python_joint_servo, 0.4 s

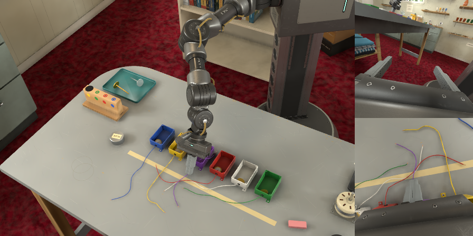R joints 95 52 -117 63 -48 -8 -41, 672 -609 873, 44 -27 -86, -58 -82 -4, 0. L joints 52 38 -98 69 -9 60 -143, 474 137 744, -14 -98 -13, -99 14 -3, 110. Torso joints 697. Camera 1514 -609 2062, -68 -2 -73, 7 99 -8
right.servo_j([1.659, 0.911, -2.045, 1.094, -0.843, -0.148, -0.720])
right.gripper.move(0.000)
left.servo_j([0.903, 0.669, -1.713, 1.210, -0.149, 1.043, -2.494])
left.gripper.move(0.110)
torso.move(0.697)

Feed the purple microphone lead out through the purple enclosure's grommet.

right.servo_j([1.653, 0.911, -2.051, 1.081, -0.802, -0.167, -0.749])
left.servo_j([0.903, 0.670, -1.713, 1.211, -0.149, 1.042, -2.495])
